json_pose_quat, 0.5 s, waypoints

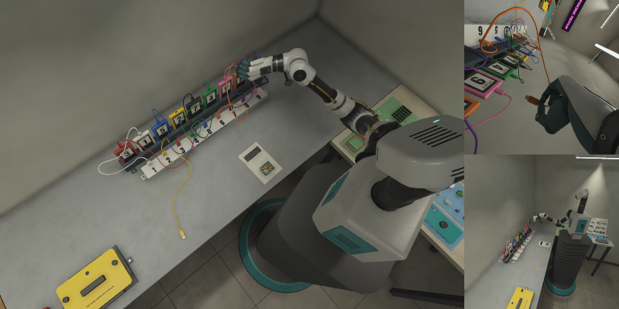R 583 -278 283, 97 -3 -25, 4 100 2, 0, tips 17 38 106, 19 52 108, 6 44 70, -10 40 62, -22 40 56. Base. Camera 181 316 1143, 22 -31 -93, -81 -59 1
{"arm": {"position": [0.583, -0.278, 0.283], "rotation": [0.610, 0.021, 0.792, -0.004], "gripper": 0.000, "thumb": [0.017, 0.038, 0.106], "index": [0.019, 0.052, 0.108], "middle": [0.006, 0.044, 0.070], "ring": [-0.010, 0.040, 0.062], "little": [-0.022, 0.040, 0.056]}, "base": [0.000, 0.000, 0.000]}

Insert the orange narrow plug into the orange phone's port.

{"arm": {"position": [0.609, -0.337, 0.211], "rotation": [0.661, 0.120, 0.737, -0.067], "thumb": [0.018, 0.048, 0.100], "index": [0.021, 0.042, 0.102], "middle": [0.006, 0.044, 0.068], "ring": [-0.010, 0.041, 0.061], "little": [-0.021, 0.040, 0.055]}}
